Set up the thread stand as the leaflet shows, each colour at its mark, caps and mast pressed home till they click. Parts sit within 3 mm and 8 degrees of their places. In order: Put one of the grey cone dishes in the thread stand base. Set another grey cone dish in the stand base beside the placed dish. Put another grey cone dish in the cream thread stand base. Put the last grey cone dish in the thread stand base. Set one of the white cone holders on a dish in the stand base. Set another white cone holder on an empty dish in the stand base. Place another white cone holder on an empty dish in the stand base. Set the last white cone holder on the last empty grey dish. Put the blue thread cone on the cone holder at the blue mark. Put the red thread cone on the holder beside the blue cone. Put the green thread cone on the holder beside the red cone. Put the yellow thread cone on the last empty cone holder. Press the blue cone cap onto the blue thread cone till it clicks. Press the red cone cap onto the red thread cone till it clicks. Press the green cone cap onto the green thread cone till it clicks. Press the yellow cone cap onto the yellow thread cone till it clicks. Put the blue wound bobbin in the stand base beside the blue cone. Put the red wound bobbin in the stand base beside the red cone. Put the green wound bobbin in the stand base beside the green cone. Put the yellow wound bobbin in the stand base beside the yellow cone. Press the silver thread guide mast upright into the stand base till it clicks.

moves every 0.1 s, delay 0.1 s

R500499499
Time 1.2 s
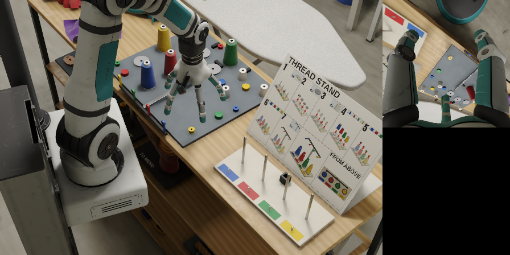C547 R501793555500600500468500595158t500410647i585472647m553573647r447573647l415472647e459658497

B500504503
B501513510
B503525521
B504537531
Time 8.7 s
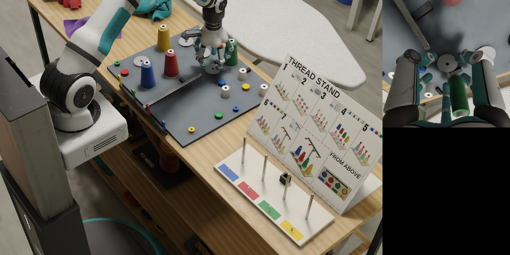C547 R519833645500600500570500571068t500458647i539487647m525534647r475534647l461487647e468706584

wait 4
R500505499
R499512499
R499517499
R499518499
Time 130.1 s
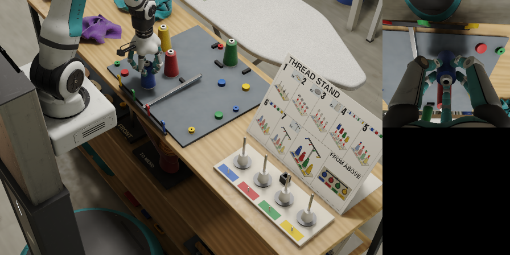C547 R462827627500600500525500597038t500473648i525492647m516521648r484523648l475492647e434679579

Rt500511495i488504494m492489493r508487493l511504494
Rt500516493i482506490m488484490r512482490l518506490
Rr512483490
Rm489484491l518506491
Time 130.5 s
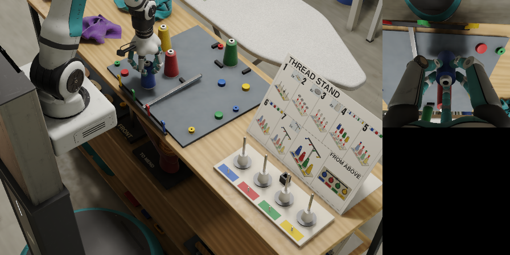C547 R462827627500600500525500597035t500475647i523492646m514520646r485522647l475492646e434679579

hold
Rr512482490
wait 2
R500491498
R502482496
R510475486
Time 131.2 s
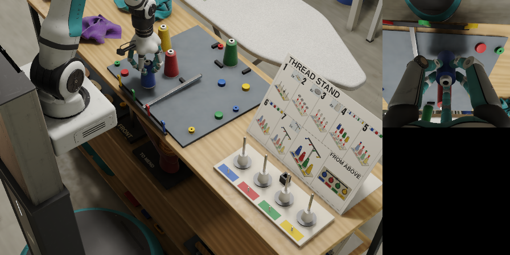C547 R463825627500600500525500597035t500475647i523492646m514520647r485522647l476492646e433678578

R519472476
R526473467
R531476463
R533479461
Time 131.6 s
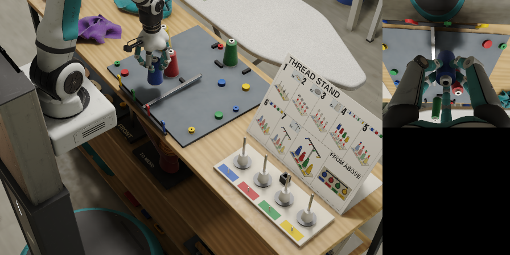C547 R471814616500600501525499597035t500475647i523492646m514520647r485522647l476492646e431673567

R533481460
R534483460i484506492r511482490
R534484460
R535484459
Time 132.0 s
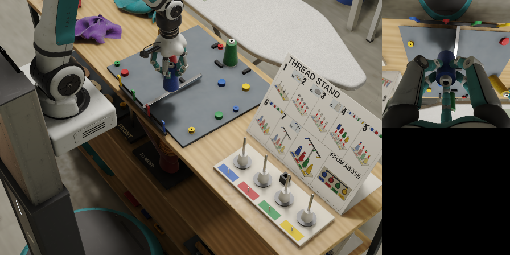C547 R486806600500600501525499597035t500475647i523492646m514520647r485522647l476492646e430671557

R535484458
R535485459
R535486459
R535486459
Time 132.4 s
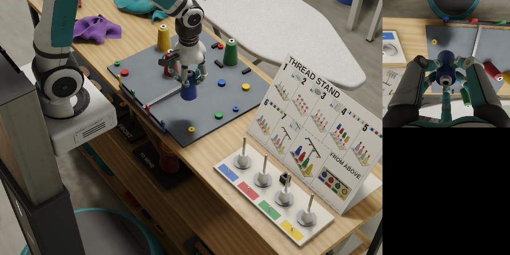C547 R503799581500600501525499597035t500475647i523492646m514520647r485522647l476492646e432670550

R535487459
R535487459
R535487459m490484491r510481490
R534488459
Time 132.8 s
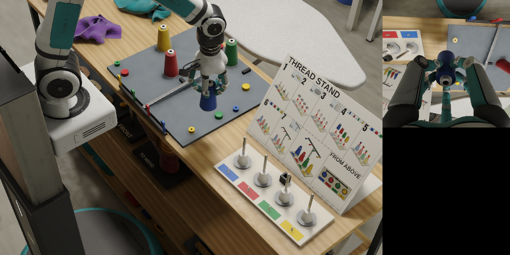C547 R516795566500600501525499597035t500475647i523492646m514520647r485522647l476492646e435671548

R534489459
R535491459
R534493459
R530497463
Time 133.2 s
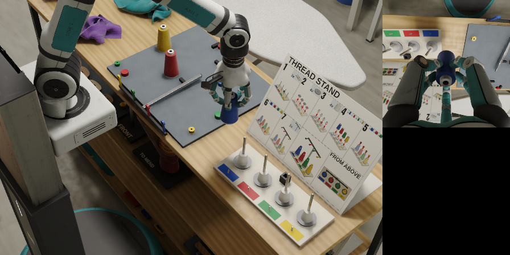C547 R533790546500600501525499597035t500475647i523492646m514520647r485521647l476492646e446675543

R525500470
R516504481
R508506490
R502505496
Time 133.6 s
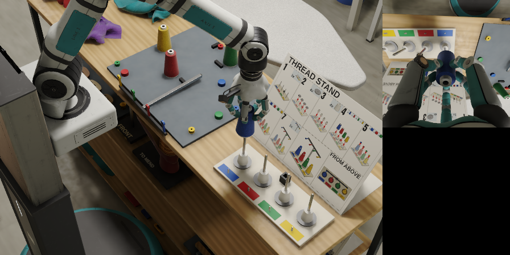C547 R541792538499600501525500597035t500475647i523492646m514520647r485521647l476492646e452678540

R499501499
hold
hold
hold
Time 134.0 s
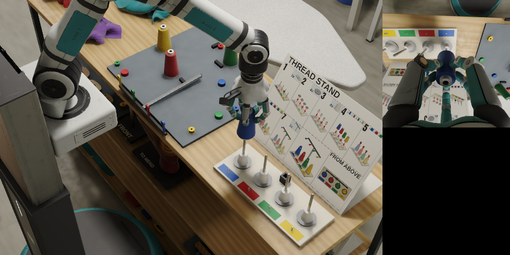C547 R541793537500600500525500597035t500475647i523492646m514520647r485521647l476492646e453678540

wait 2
R498498501
hold
R498499500r510481490l519506490
hold
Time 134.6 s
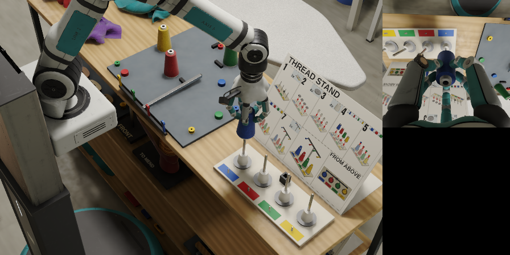C547 R541793538500600500525500597035t500475647i523492646m514520647r485521647l476492646e453678540

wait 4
R499502499
R499506498
R498510498
R498514499
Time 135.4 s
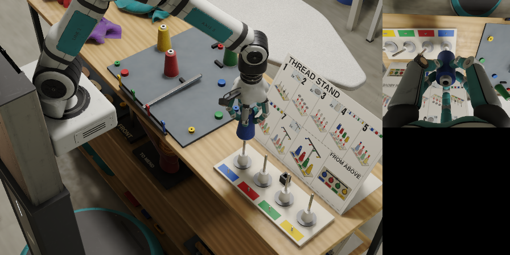C547 R541794537500600500525500597035t500475647i523492646m514520647r485521647l476492646e454678540

R499524500
R499533500
R499538500
R499538499
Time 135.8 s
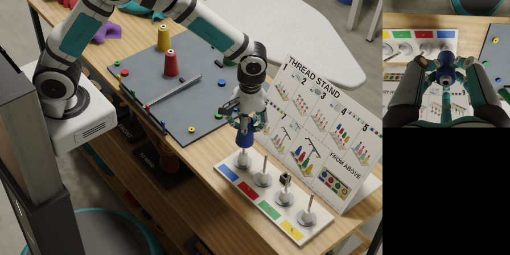C547 R541807537500600500525500597035t500475647i523492646m514520647r485521647l476492646e461683540

R499538499
R499536499
R499525500
R499512500
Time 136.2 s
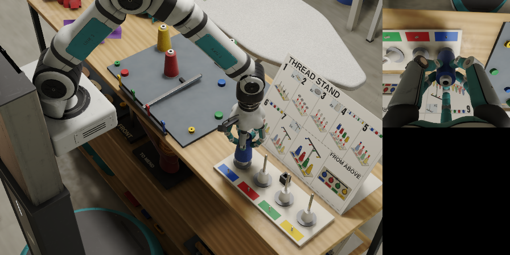C547 R541821537500600500525500597035t500475647i523492646m514520647r485521647l476492646e467688539

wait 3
R499499500t500507497i492503497m495491496r505490496l510504496
Rt500499500i499500500m500499500r500499500l501500500
Ri501500500m500501500r500501500l499500500
Rm500501500r500501500
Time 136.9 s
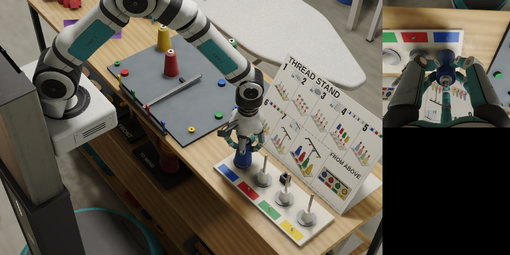C547 R541824537500600500525500597039t500473647i525492647m515522647r484523648l474492647e469689539

Rt500500499i501500499m500501499r500500499l500500499
Rt500499499m501501499r499500499l499500499
Rt500495499i505499499m503504499r497503499l496498499
Rt500493500i506498500m504505500r496505499l494498500
Rt500496500r497504500l495498500
Rr499502501l498499501
